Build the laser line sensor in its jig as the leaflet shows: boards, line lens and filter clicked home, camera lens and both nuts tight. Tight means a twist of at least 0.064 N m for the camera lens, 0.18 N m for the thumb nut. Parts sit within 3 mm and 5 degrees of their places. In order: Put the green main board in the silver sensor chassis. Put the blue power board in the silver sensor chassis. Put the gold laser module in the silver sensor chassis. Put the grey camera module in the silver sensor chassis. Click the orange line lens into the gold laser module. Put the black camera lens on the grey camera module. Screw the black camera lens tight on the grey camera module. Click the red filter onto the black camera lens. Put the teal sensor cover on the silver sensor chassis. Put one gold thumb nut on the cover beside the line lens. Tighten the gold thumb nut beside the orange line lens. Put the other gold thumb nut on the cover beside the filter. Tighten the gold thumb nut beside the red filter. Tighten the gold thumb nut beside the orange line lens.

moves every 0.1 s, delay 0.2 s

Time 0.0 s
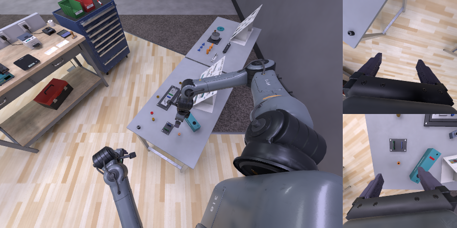C562 R515691344491599505535499594094e589593346 L438687276503600503504503400094e479643196

hold
B503496502
B510487507
B520475514
B529465519
B534459522
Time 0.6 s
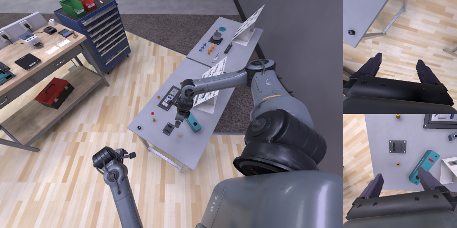C562 R510691350491599504534499594094e585593352 L434687281503600503506503400094e477644201

B534458523
B531462521
B525470517
B517480511
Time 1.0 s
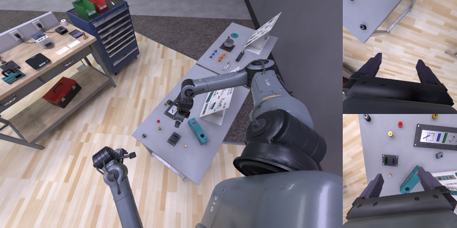C563 R510694340491599505533499594094e586596341 L435691271503600504507504400094e479647189

hold
hold
hold
hold
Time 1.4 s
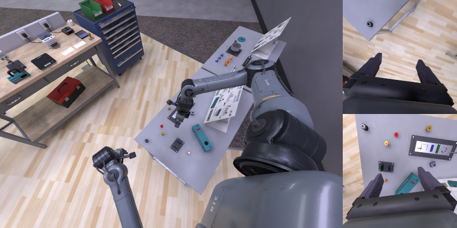C562 R516692344491599505535499594094e590595346 L439689276503600504505503400094e481645196

hold
hold
hold
R498502494501501503460
R497505487503503507460
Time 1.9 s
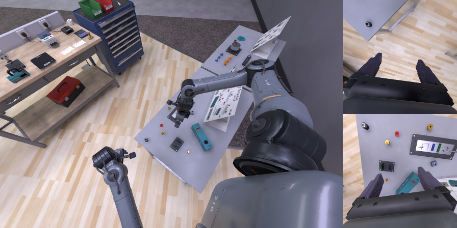C562 R516692344491599505535499594094e590594347 L439689276503600503505503400094e481645196

R496508481504505511460
R494509478505506514500
R493509477507507517500
R492509476508508518500e519504489
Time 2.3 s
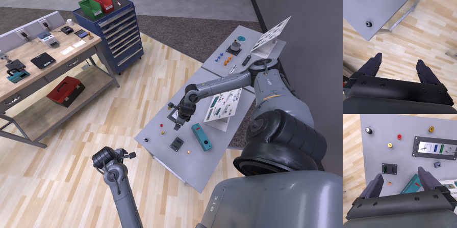C562 R514695339482598509539499592094e593593346 L439689276503600503505503400094e481645196

R493508478509508517500e520516483
R494508479509507517460e520528476
R495508480509507516460e520538468
R496508480510507515469
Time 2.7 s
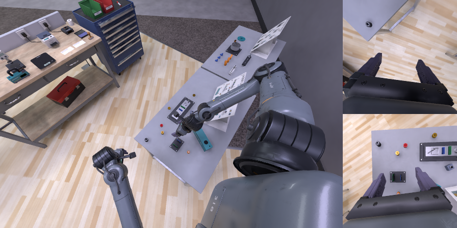C562 R511699329460589523549500587074e601595341 L439689276503600503505503400094e482645196

R497507481510507514500
R498506483508506511500
R498505488506504507500
R498503494
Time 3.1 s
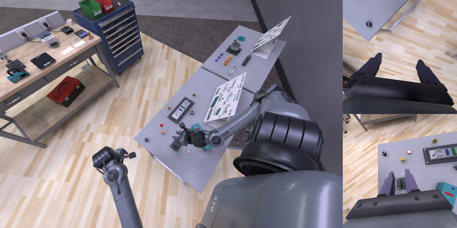C562 R509702320445574538558501582029e607613326 L439689276503600503505503400094e481645196

hold
R500500500501500501500
hold
hold
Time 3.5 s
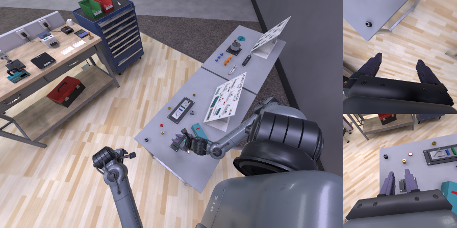C562 R509703317442569544561500579029e607620319 L439689276503600503505503400094e481645196

hold
R500502500 L500501500
R500507500e500507500 L500506500e500507500
R500513500e500514500 L500514500e500515500
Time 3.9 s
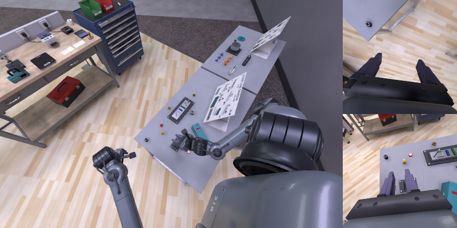C562 R509703317442568545561500579029e607620319 L439689276503600503505503400094e481645196

R500519500e500520500 L500521500e500520500
R500525500e499522499 L500525500e501521500
R500525500e499522499 L500524500e501521500
R500522500e500521499 L500522500e500520500
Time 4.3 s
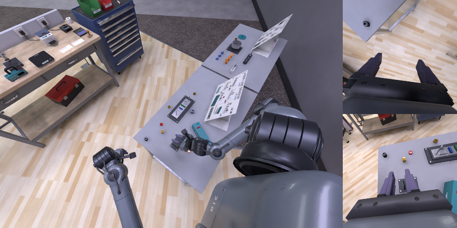C562 R508710319442568545561500579029e607625321 L438695279503600503504503400094e481650199

R500520500e500520500 L500520500e500520500
R500520500e500520500 L500520500e500520500
R500519500e500519500 L500519500e500520500
R500519500e500519500 L500519500e500520500
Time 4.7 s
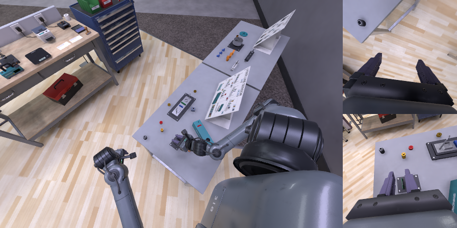C562 R505708317442568545561500579029e604623319 L436694277503600503505503400094e478647197

R500519500e500519500 L500519500e500520500
R500517500e501518501 L500517500e499520500
R500511500e501515502 L500511500e498518500
R500504500 L500504500
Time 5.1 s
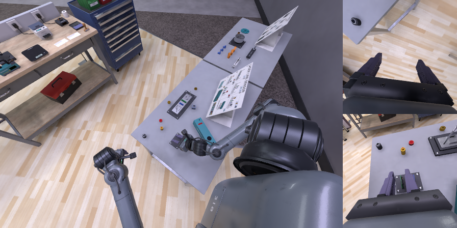C561 R506707318441568543559500581029e605622322 L438692276503600503507503400094e482646198

hold
hold
hold
R500501500
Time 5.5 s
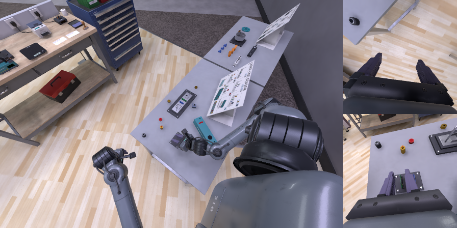C562 R506705317442568544560500580029e605622319 L437690275503600504506503400094e480647196

R500502500
R500508500
R501515499499501500500
R501519499
R500520499
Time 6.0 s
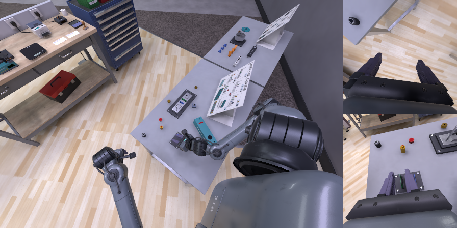C561 R505705317442568544560500580029e604621319 L436689276503600503506503400094e479645196

R500518500
R500513500500500500471
R500507500
hold
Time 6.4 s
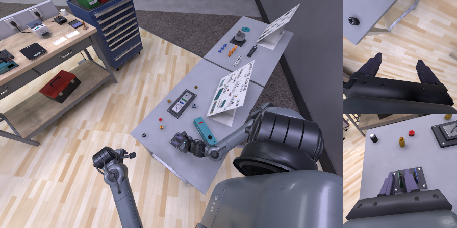C562 R507715316442568544561501579029e603626316 L437690275503600503506503400094e480647196

hold
hold
hold
hold
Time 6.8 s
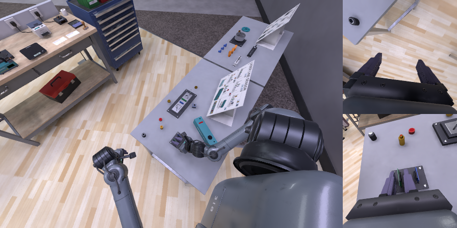C561 R505715317442568544561501579016e601626316 L436689276503600503506503400094e479645196

hold
R500498500
R500488500
R501476503
R503465511
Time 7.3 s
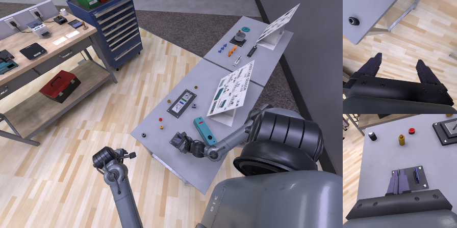C561 R505715317442568544561501579005e602625316 L436689276503600503506503400094e479645196

R505460523
R508467539
R510476553
R512484559
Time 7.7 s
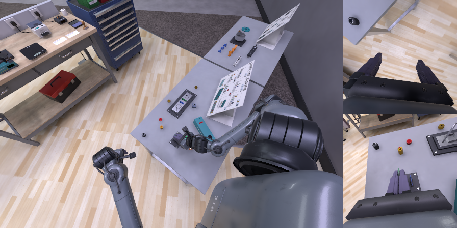C562 R508702321442569544561500579005e606617324 L437690275503600503506503400094e480647196

R513490560
R514495560500500499500
R513498561
R513502562
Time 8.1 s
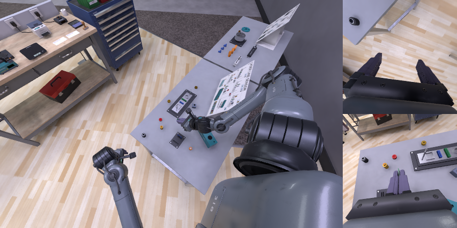C561 R511693347442568544561501580005e603593340 L436689276503600504506503400094e479645196

R513505561
R513509559
R513514558
R512520553
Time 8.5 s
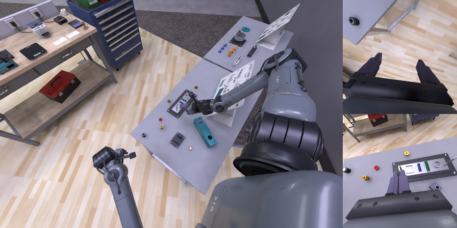C561 R517694374442569544560500580005e600582345 L436689276503600504506503400094e479645196

R510524546
R507525530
R504523515
R502515505
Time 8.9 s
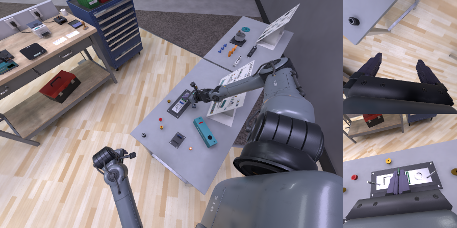C561 R522702398442569544560500580005e599592343 L436689276503600503506503400094e479645196

R500506501
hold
hold
hold
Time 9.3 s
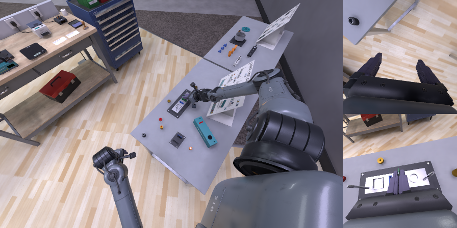C562 R524710402442569544561500579005e598602340 L437690275503600503506503400094e480647196

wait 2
R500501500
R499503499
R498504499500499501500
R499505500
R500505500500500500500
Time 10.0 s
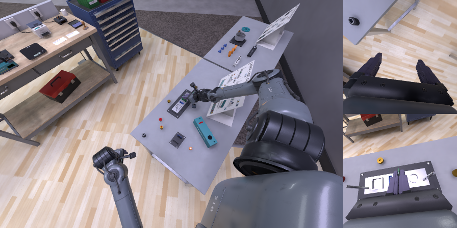C561 R523709402442569544561500580005e597601340 L436689276503600503506503400094e479645196

R500505499
R501506499
R501506499
R502506499
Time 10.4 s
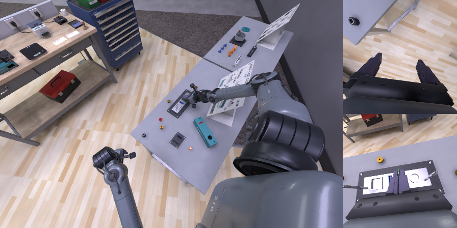C561 R522711402441568544560500580005e596603339 L436689276503600503506503400094e479645196

R502509498
R503511497
R500500499500500500500
R500500499
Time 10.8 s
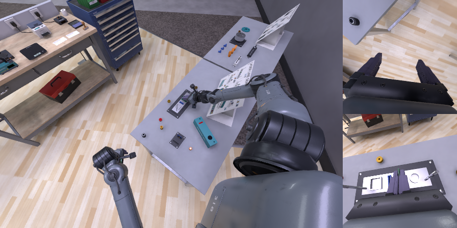C561 R522712402441567544560501580005e596604339 L436689276503600504506503400094e479645196

hold
hold
hold
hold
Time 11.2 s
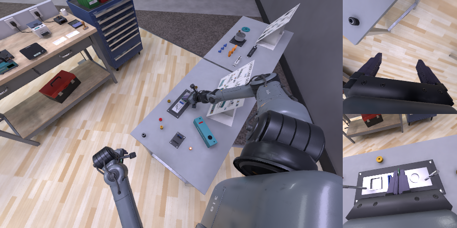C562 R524713401441568544560500580005e597606338 L437690276503600503506503400094e480647196

R500500499500500499510
hold
R501500499
hold
hold
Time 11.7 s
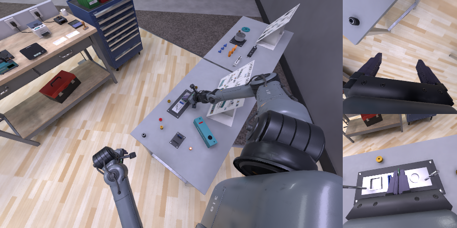C561 R522712402442568544560500580005e596604339 L436689276503600503506503400094e479645196

hold
hold
R499493500
R500483500
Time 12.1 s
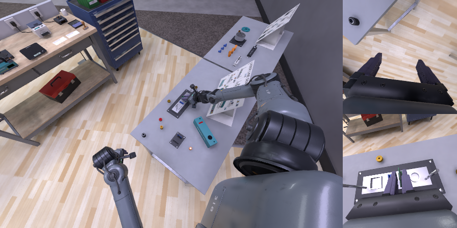C561 R522712402441568544560500580015e596604339 L436689276503600503506503400094e479645196

R500472498
R500463494500500500514
R497466479
R494477459
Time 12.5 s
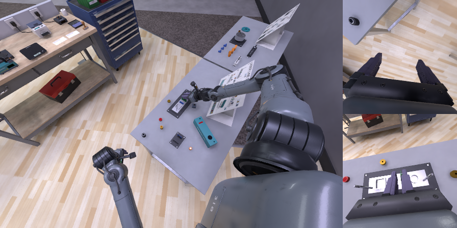C561 R522703401442568544560500580015e598596342 L436689276503600503506503400094e479645196

R492487446
R492493443
R493496443
R492498444500500500500
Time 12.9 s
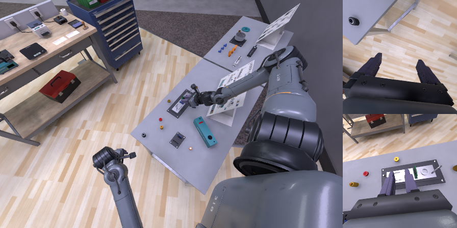C562 R521694382442568544560500580029e600582345 L437690275503600503506503400094e480647196

R492502443499500499500
R492504443
R492506444
R492508444
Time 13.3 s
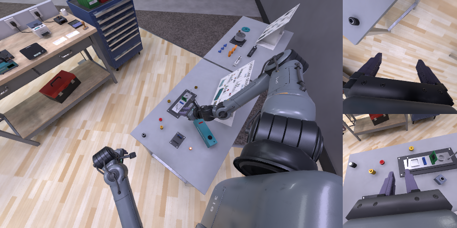C561 R517693357442569544560500580029e601583344 L436689276503600503506503400094e479645196

R493512447
R494516453
R495518465
R496518479
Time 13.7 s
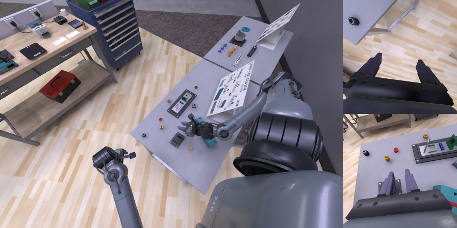C562 R515699333443569544561500580029e607601335 L437690275503600503506503400094e480647196

R498513490500500500500
R500507497
hold
hold
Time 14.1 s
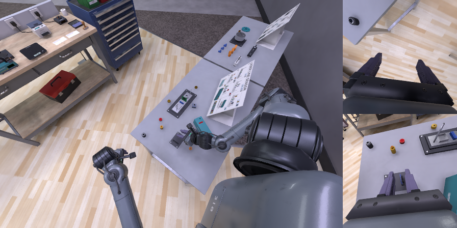C562 R514705324443569544561500579029e608613325 L437690275503600503506503400094e480647196

R500507501
R500514501
R500518500500500501500
R500519500
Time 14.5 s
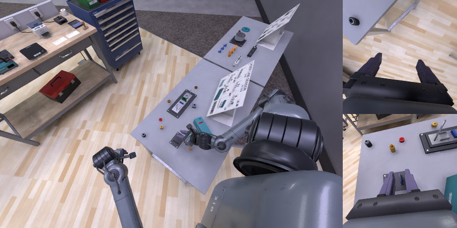C561 R513706325443569544561500580029e606613325 L436689276503600503506503400094e479645196

R500517500
R500513500500500500471
R500507500
R500502500
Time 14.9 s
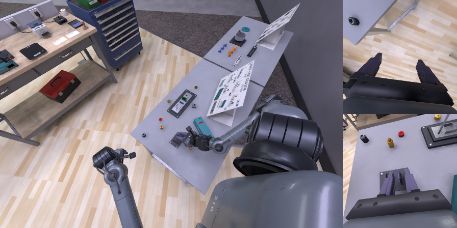C562 R514715325442569544561500579029e606619321 L437690275503600503506503400094e480647196

hold
hold
hold
R500498500
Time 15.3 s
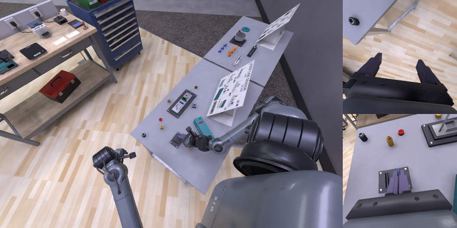C561 R513715325442569544561500580005e605619321 L436689276503600503506503400094e479645196

R500490500
R501480502
R501471513
R502468525
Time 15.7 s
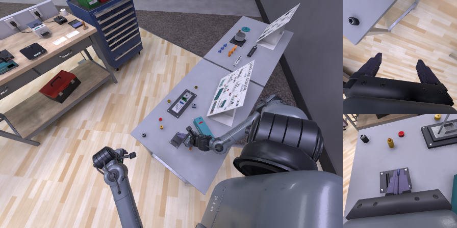C562 R514713324442569544561500580005e606619321 L437690275503600503506503400094e480647196

R503472540
R504479550
R504486556
R505491558
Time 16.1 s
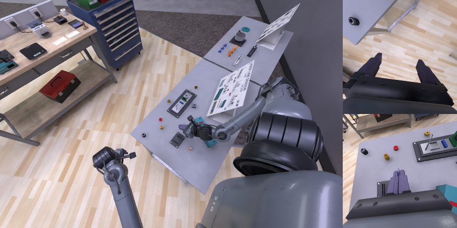C561 R514699338442569544561500580005e605603333 L436689276503600503506503400094e479645196

R505496558
R505500558
R505505557
R505508556
